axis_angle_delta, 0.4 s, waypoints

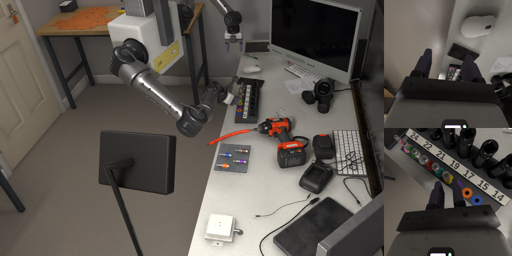R 346 159 63, 33 67 -67, 90 -44 0, 20. L 199 489 170, 0 0 -100, 95 32 0, 64. Base. Camera 993 -1182 1091, -45 64 -62, 86 49 -12

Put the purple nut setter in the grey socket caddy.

right position: 1.0 -3.4 2.7; rotation: -0.58 0.69 -0.44 7.1; gripper: 2.3
left position: 0.0 0.0 0.0
base: 0.0 0.0 0.0
